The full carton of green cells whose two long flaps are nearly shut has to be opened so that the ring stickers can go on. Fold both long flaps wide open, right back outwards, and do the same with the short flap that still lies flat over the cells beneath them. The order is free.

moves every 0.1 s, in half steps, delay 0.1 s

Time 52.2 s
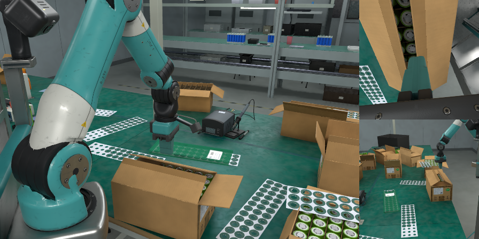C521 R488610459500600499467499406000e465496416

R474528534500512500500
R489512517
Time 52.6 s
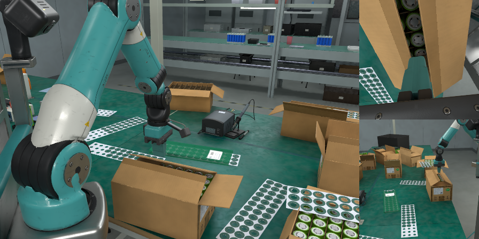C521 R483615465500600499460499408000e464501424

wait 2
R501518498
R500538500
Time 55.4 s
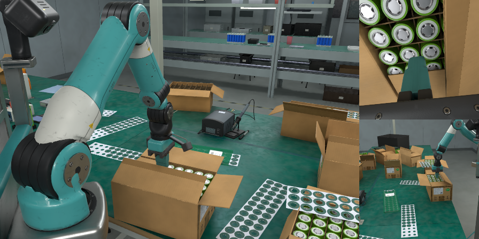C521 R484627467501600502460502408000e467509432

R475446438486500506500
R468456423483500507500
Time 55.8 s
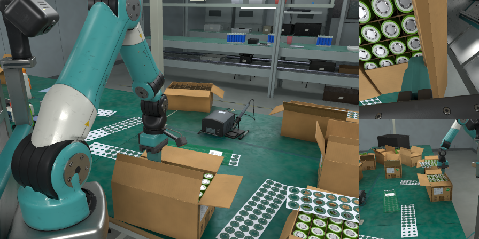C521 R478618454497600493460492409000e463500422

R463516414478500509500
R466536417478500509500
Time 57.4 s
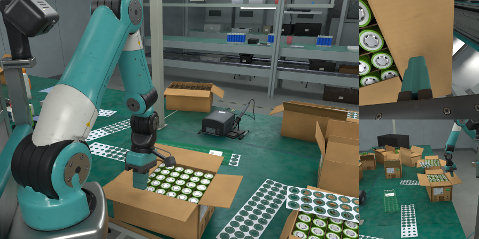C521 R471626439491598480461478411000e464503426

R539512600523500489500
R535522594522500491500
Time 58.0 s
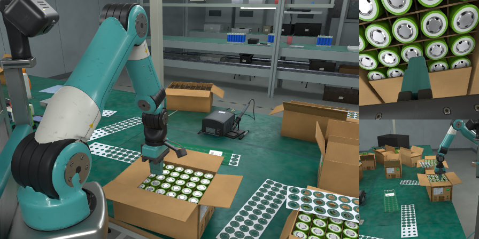C521 R480631464500600499460499409000e467512434

R500514500503500499500
hold
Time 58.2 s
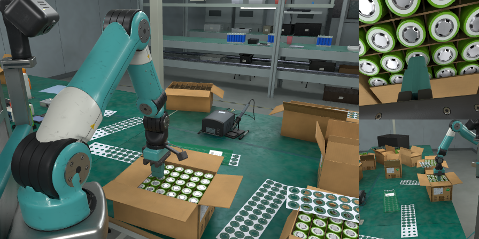C521 R481635466500600499460499409000e468514436

hold
R492502503
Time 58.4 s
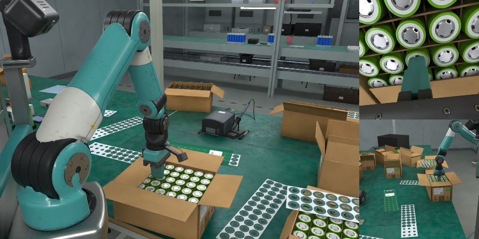C521 R481636466500600500460500409000e468515436

R484500505
R483500507
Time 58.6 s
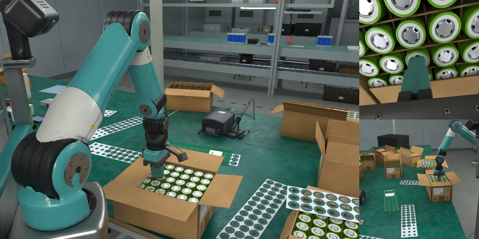C521 R481636466500600500460500409000e468515436

R488498505
R491488504
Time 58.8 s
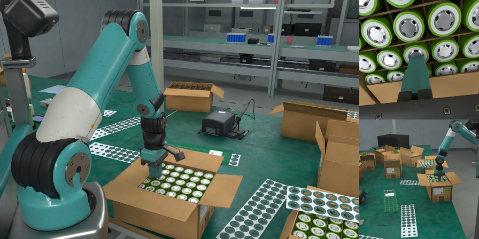C521 R479635467501600500460500409000e466514437

R488474505
R486460506
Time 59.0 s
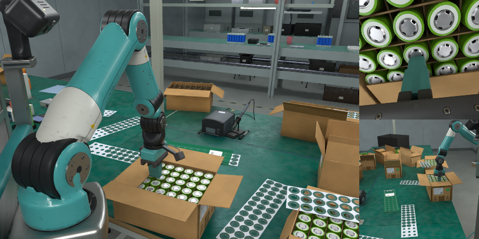C521 R479635467501600500459500409000e466514436

R479452510
R470446514
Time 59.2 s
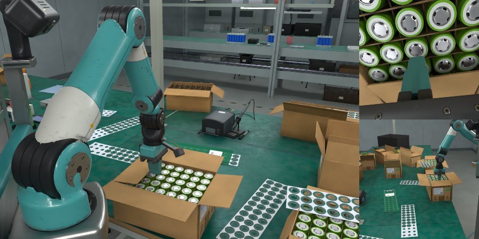C521 R479632467501600500459500409000e465511435

R462446517
R452450520
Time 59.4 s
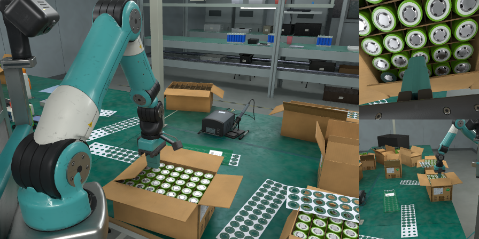C521 R477627468501600500459500409000e462507432

R443454523
R431470530
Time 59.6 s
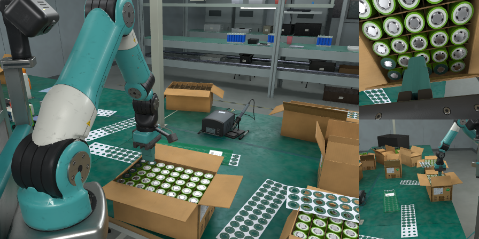C521 R472620470501600500460500409000e459504430

R422488534
R414506537
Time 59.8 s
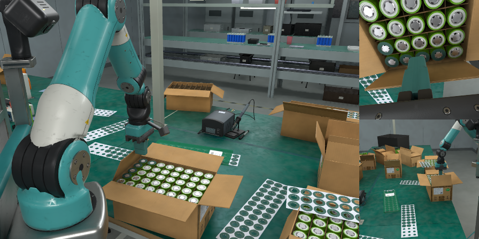C521 R465616473500600500460500409000e454503429

R411520538
R421542536
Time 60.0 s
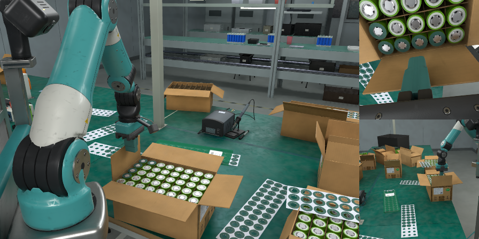C521 R456617477500600500460500409000e449504431

R428560531
R452568520
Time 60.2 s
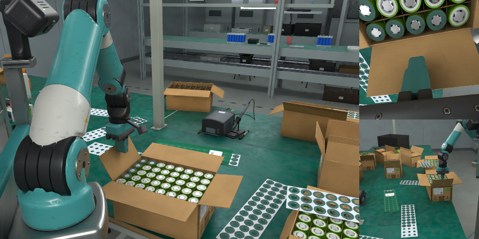C521 R450619480500600500459500409000e444507435

R471562512
R488540505
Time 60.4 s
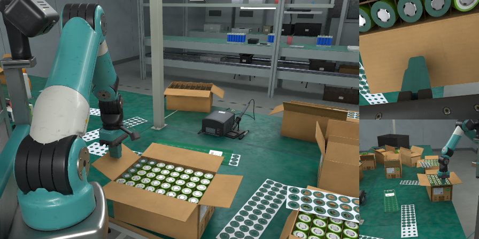C521 R443626483501600500460500409000e441512440

hold
hold
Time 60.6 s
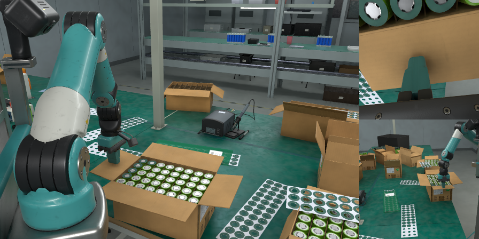C521 R441632484500600500459500409000e440516443

hold
R505478498
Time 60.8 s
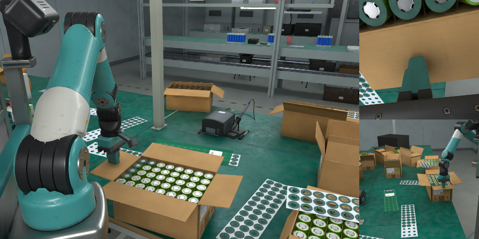C521 R440632484500600500460500409000e440516443

R511454497500500500540
R520428492500500500540
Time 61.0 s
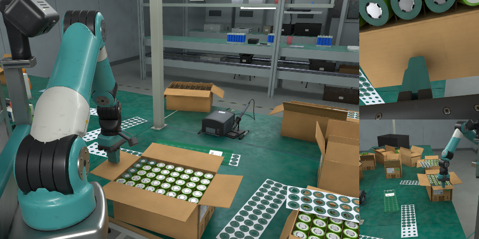C521 R441631484500600500460500409000e440515442

R523418489500500500540
R528410489500500500540
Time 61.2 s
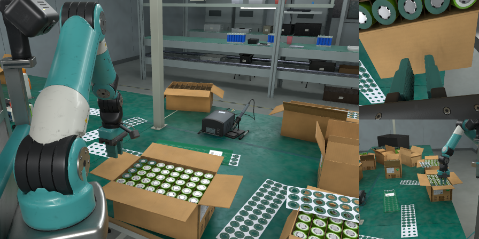C521 R442624483500600500460500408019e441510438

R529412488498500499540
R526424489498500499535
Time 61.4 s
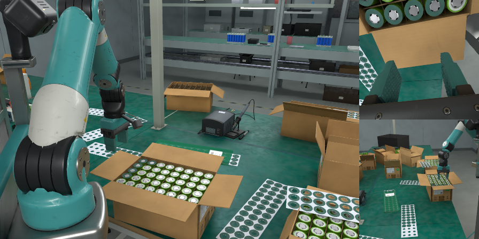C521 R445615482500600501460501408059e443504432

R521442490
R512470495
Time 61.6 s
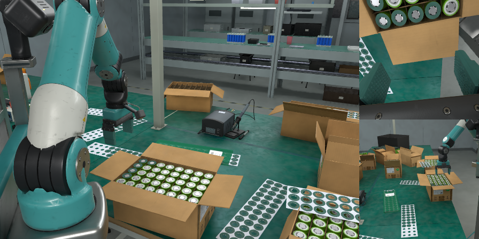C521 R449605480500600500460500408094e444500427

hold
hold
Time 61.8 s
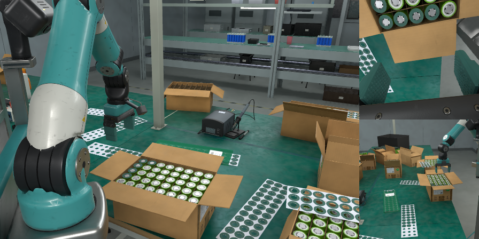C521 R450602480500600500460500408094e445498424

hold
hold
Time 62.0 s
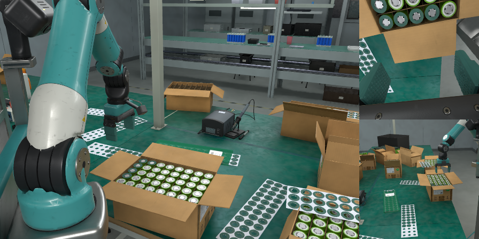C521 R450602480501600500460500408094e445498424

hold
hold
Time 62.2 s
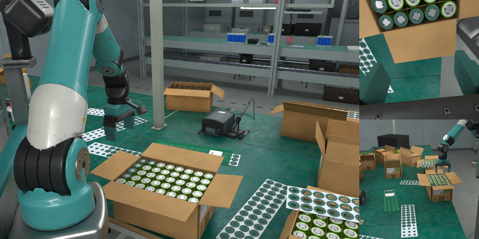C521 R450602480501600500460500408094e445498424

hold
hold
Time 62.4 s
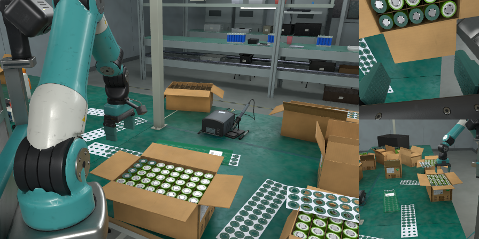C521 R450602480501600500460500408094e445498424

hold
hold
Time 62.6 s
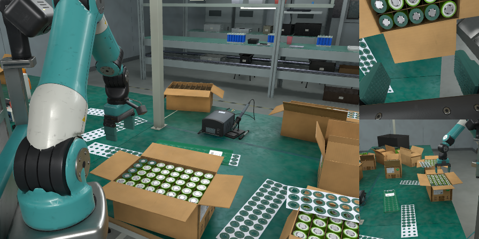C521 R450602480501600500460500408094e445498424

done
